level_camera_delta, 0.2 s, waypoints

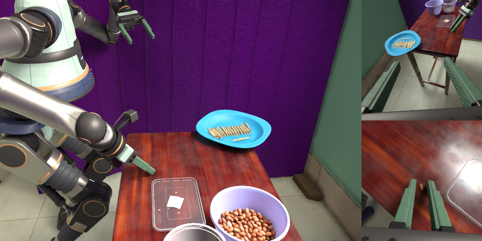R -83 502 652, 48 77 41, 65 0 -76, 20. L -144 262 1127, 48 45 -75, -86 9 -50, 80. Camera 516, 1 48 88, 100 -2 0

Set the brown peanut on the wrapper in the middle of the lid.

R500499500500500500490
